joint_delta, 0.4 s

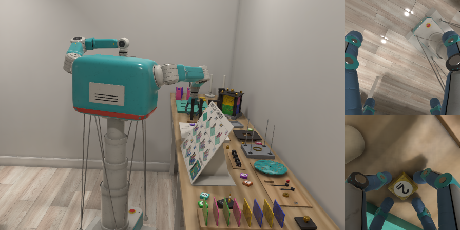R joints 77 45 -96 53 -75 65 105, 585 -340 22, 1 1 -100, -11 99 0, 43, tips 0 -28 123, 28 0 123, 0 28 123, -28 0 123. L joints 96 47 -67 112 -75 95 -8, 379 109 277, 0 0 -100, -5 -100 0, 126, tips 0 73 123, 73 0 123, 0 -73 123, -73 0 123. Torso joints 469. Base. Camera -1600 -657 665, 94 20 -29, 22 -97 6

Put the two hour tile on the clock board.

R496495500492501498496493t500504500i497500500m500496500r504500500
